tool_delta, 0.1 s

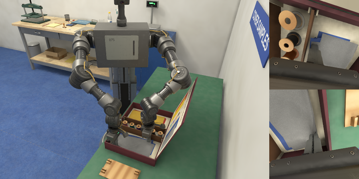R -113 923 780, 1 100 0, -39 0 -92, 2. L 92 931 816, 5 100 3, -36 5 -93, 0. Base. Camera 1752, 0 56 83, 100 0 0

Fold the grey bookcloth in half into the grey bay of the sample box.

R500500501500500500502 L500499503 B500500500
